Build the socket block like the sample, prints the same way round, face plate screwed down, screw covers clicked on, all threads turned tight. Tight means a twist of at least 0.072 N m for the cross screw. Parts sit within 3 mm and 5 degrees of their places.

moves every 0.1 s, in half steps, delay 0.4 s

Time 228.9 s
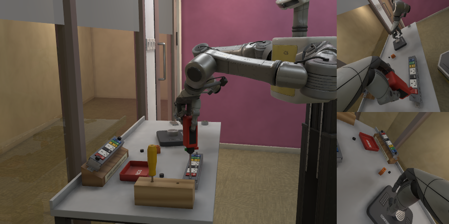C512 R518599657496599513406500465008t517533622i519568624m507547580r489543571e552521744 L518574534499600499535500406036t514476634i525424635m507424636r489453560e606529481

Lt501471492
Lt501471492
Lt501471492
Lt501471492
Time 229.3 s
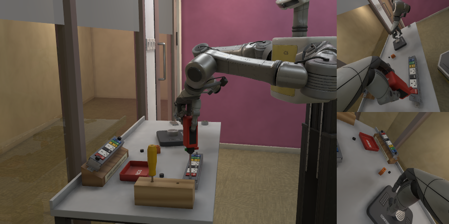C512 R518599657496599513406500465008t517533622i519568624m507547580r489543571e552521744 L518574534499600499535500406036t514476634i525424635m507424636r489453560e607529481

Lt501471492
L502506500t501471492
Lt501471492
Lt501471492
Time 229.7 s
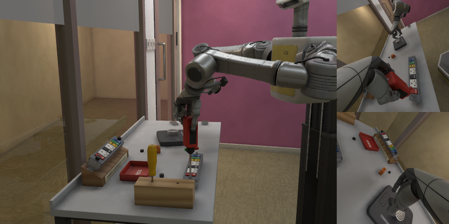C512 R518599657496599513406500465008t517533622i519568624m507547580r489543571e552521744 L518574534499600499535500406036t514476634i525424635m507424636r489453560e607529481

Lt501471492
Lt501471492
Lt501471492
Lt501471492
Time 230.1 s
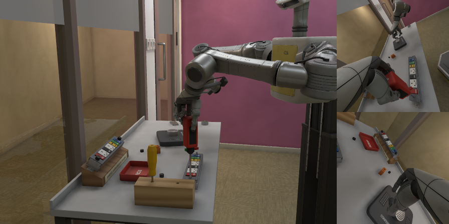C512 R518599657496599513406500465008t517533622i519568624m507547580r489543571e552521744 L518574534499600499535500406036t514476634i525424635m507424636r489453560e607529481

Lt501471492
L502506502t501471492
Lt501471492
Lt500471492
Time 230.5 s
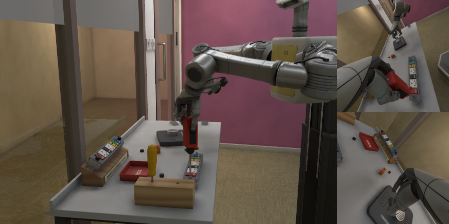C512 R518599657496599513406500465008t517533622i519568624m507547580r489543571e552521744 L518574534499600499535500406036t514476634i525424635m507424636r489453560e607529481

L504506500t500471492
Lt500471492
Lt500471492
L502506500t500471492
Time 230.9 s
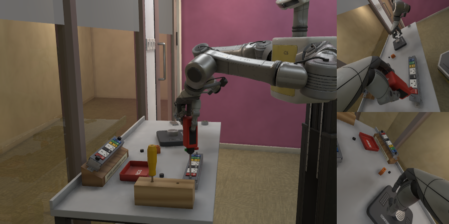C512 R518599657496599513406500465008t517533622i519568624m507547580r489543571e552521744 L518575534499600499535500406036t514476634i525424635m507424636r489453560e606529481

Lt500471492
L502506500t500471492
Lt500471492
Lt500471492
